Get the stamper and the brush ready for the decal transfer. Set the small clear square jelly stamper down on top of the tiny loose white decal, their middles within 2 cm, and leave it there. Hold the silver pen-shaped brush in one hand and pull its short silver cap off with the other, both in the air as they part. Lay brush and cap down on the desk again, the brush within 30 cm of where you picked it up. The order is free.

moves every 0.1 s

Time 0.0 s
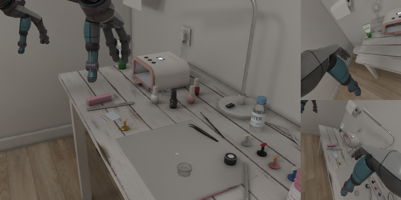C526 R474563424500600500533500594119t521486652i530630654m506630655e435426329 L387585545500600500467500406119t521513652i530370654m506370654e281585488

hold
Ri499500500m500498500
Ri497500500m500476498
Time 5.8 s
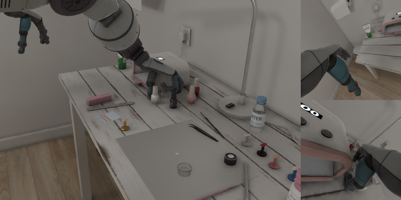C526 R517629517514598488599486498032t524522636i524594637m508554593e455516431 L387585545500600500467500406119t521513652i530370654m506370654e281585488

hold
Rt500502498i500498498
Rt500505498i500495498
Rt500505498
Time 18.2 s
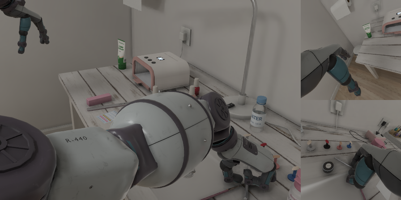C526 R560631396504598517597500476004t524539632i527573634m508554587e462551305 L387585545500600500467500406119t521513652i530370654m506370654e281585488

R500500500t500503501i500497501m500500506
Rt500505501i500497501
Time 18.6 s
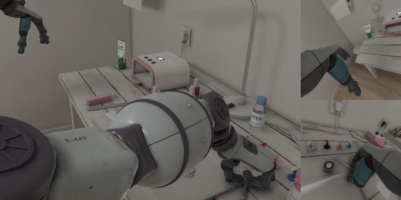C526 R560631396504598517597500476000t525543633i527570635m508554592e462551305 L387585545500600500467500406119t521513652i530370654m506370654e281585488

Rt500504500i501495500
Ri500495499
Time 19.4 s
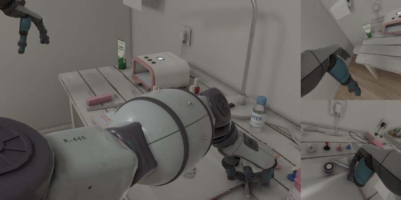C526 R560628396504598517597500477000t524545633i528566636m509553588e461551304 L387585545500600500467500406119t521513652i530370654m506370654e281585488

R500482500m500500496
R500484500m500500496
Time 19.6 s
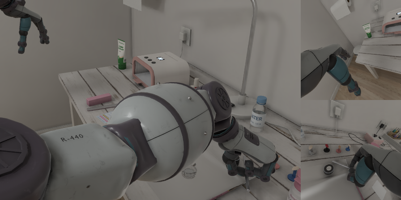C526 R560624396504598517597500477000t524545633i528566636m509554585e461551303 L387585545500600500467500406119t521513652i530370654m506370654e281585488

R500489500
hold
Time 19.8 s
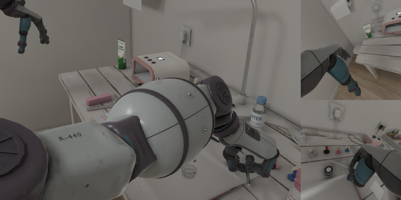C526 R560622396504598517597500476000t524545633i528566636m509554583e461550303 L387585545500600500467500406119t521513652i530370654m506370654e281585488

Rm500501498
R500500500
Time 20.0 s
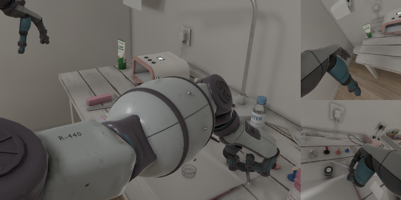C526 R560622396504598517597500476000t524545633i528566636m509554582e461550303 L387585545500600500467500406119t521513652i530370654m506370654e281585488

hold
hold
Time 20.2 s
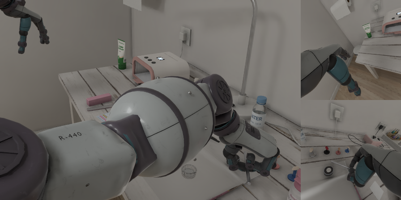C526 R560621396504598517597500476000t524545633i528566636m509555581e461550303 L387585545500600500467500406119t521513652i530370654m506370654e281585488

hold
Li499500500m500503500
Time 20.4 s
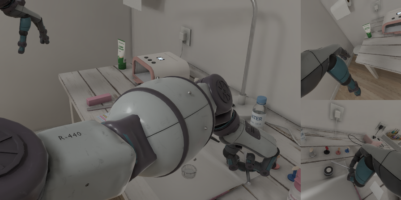C526 R560621396504598517597500476000t524545633i528566636m509555581e461550303 L387585545500600500467500406119t521513652i530370654m506370654e281585488

Li497500500m500524497
Li494500500m501558479
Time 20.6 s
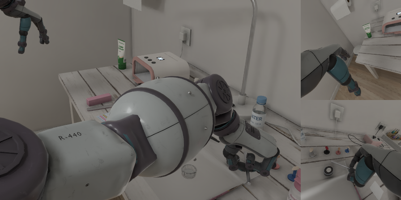C526 R560622396504598517597500476000t524545633i528566636m509555581e461550303 L387585545500600500467500406119t521514652i529370654m506378654e281585488

Li493500499m502567450
Lm502546446
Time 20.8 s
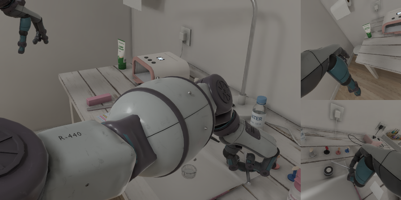C526 R560621396504598517597500476000t524545633i528566636m509555581e461550303 L387585545500600500467500406093t521514652i524372654m507429631e281585488

Lm502517463
hold
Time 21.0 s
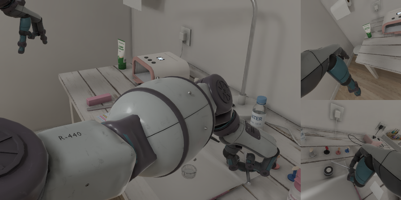C526 R560621396504598517597500476000t524545633i528566636m509555581e461550303 L387585545500600500467500406084t521514652i522374654m508445598e281585488

Lm500501495
Li499501500
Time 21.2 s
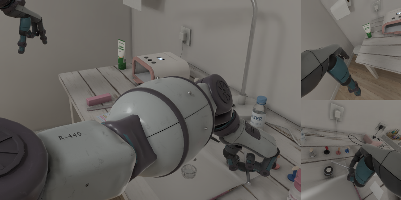C526 R560622396504598517597500476000t524545633i528566636m509555581e461550303 L387585545500600500467500406083t521514652i522375654m509446594e281585488

R497499503500499500500t501507497i501493496 L503500497t500496501i499505500e499498501
R492498506500497501500t502510495i502490494 L507501492501501499500t500493501i500507500e497497502
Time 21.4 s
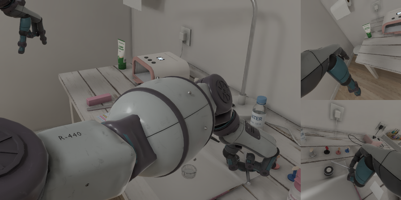C526 R560621396504598517597500477000t524545633i528566636m509555581e461550303 L387585544500600500467500406080t521513652i521379655m508446593e281585488

R482496512499493502500m500501499 L515502484501503497500t500490501i500507499e495494505
R471494518499489504500t501507497i501493496m500501498e499496495 L522505476501504496500t500490500i500506498e494491508
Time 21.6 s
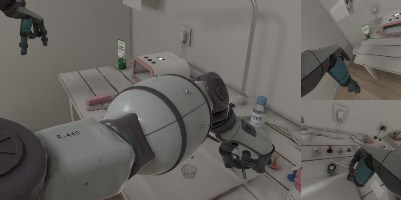C526 R557621399502599517598501481000t525545633i529566636m509555581e461550302 L390586541502600501465502406071t522506653i521385655m508446593e280584489

R463491524499485505500t500505498i500495497e499495495 L529505469502505495500t500490500i500507499e500495503
R460490527499484506500e499496496 L532506464503505495500t500490500i500508500e508505495
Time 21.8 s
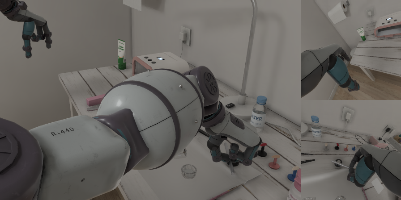C526 R549619403497599516600504492000t524545633i528566636m509556579e460549301 L396587535505600503462504408062t522500653i521388654m508446593e280582490

R458490528499483507500t501507497i501494496m500500499e501496499 L535507461502506494500t500489500i500510496e514511489
R457490529499483507500i501493496e502494500 L536508462502506494500t500490498i501510490
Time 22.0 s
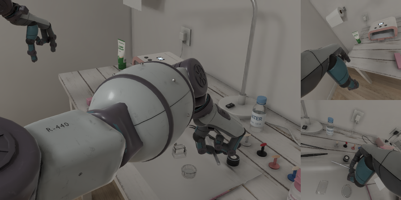C526 R540617409491599514600509503000t524545633i528566636m509556579e460548301 L403588527509600504459508409052t522493653i521395654m508446593e283584488

R456489529500482507500t502509496i502492495e504492503 L536507463502506494500t501490492i502510485
R456490529500482507500t502510495i502491494 L534507462503506494500t502489484i503509485
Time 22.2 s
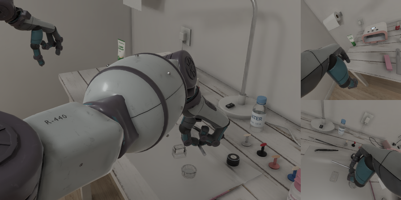C526 R530615415485598512598513516000t524545633i528566636m509556579e461547301 L411590519513599505455511411041t522486651i523403644m508446593e286587485

R457489530499483507500i502490494 L535506462503506494500t502490483i502509491
R457489530499483507500 L535508462502506494500t501492488i501509496
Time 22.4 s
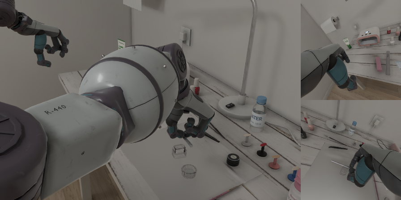C526 R521612422479597509594517528000t524546633i528566636m509556579e462545303 L419591511518598507452515414030t524479639i525409636m508446593e290589482

R457490530499483507500 L535508463502505494500t500492495e518510486
R456490529499483508500e511483514 L535507463503506494500t500491498i501505500e517508486
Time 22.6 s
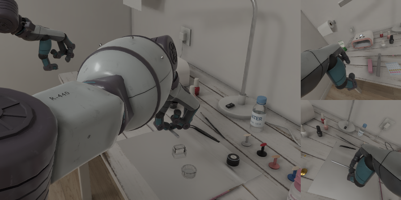C526 R512610428474596505589522539000t524546633i528566636m509556579e465542305 L426593503522597508449518416023t524474634i525414635m508446593e294592479

R456489529499483507500e513479517 L535507463503506494500t500492499i500504500e518508485
R456489530500483507500e513476520 L535507462502506494500t500494500i500503500e517504489
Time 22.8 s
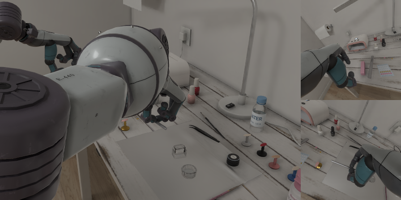C526 R502608434469595501583526550000t524546633i528566636m509556579e467538309 L434594495526596509446522419017t524468633i526416635m508446593e298593476

R459491528500483507500 L535507462502506494500t500504499i500504499m500500499e514490503
R462491526500485507500 L535506462503506493500t500505500i500501500m500499500e513475516
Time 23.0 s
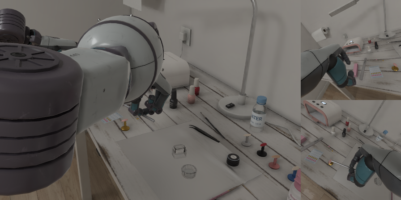C526 R493606439465594496575530559000t524546633i528566636m509556579e470532313 L441595486530595509444526421014t524467633i526418635m508446593e302592476

R471493521500489505500 L535506462503506493500t500501500e515467520
R481495514500493503500 L535507462502506494500t500497500e519464518
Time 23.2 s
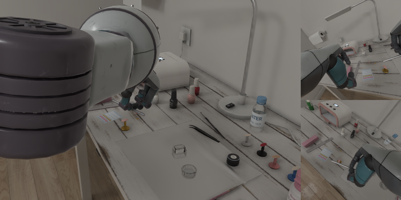C526 R486605444463592492568533565000t524546633i528566636m509556579e473527318 L449597478535593511442531425018t524470633i526419635m508445593e305585480

R491497507500496502500 L533506464502506495500t500496500e522464514
R497499502 L530506468501505495500t500499499i500502499e523468510
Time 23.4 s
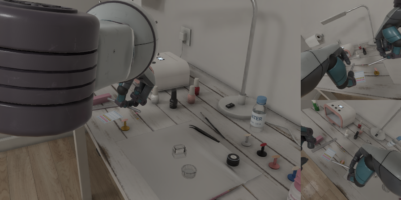C526 R484604446462592491566534568000t524546633i528566636m509556579e474524320 L456598471539592511440534428015t524467633i526418635m508445593e310577482

L523504475501504496500t501500500i500499500e518479504
R500499500501500501500 L515503485500503497500i500501500e511492499
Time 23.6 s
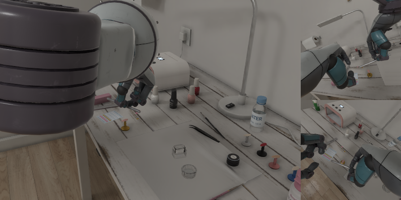C526 R484604446461592491565534568000t524546633i528566636m509556579e474524320 L461599465542590511439537430014t524467633i526419635m508445593e314572483

L507501492t500497499i500503499m500501498
Lt500494499i501506498m500501496
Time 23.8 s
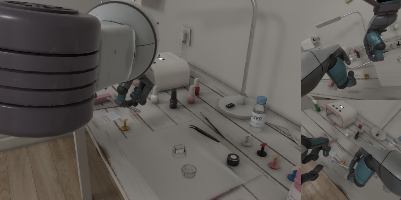C526 R484604446461592491565534568000t524546633i528566636m509556579e473525320 L463600463543590510438537431014t525467633i526420635m508445593e316572483

L500500500t500499500i500498500m500501500
Lt500501501m500500502
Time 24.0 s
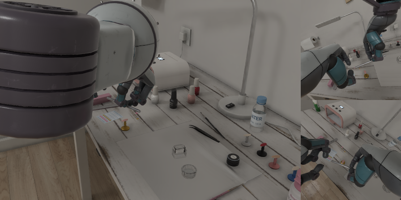C526 R484604446461592492565534568000t524546633i528566636m509556579e473525319 L463600463543590510438537431009t524463632i526422634m508446590e316572482

Li499496501
L504501498
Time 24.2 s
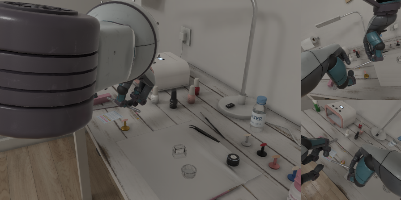C526 R484604446461592492565534568000t524546633i528566636m509556579e473525319 L463600463543590510438537431012t524465633i526418635m508446593e316572482

L510503496
L515505493
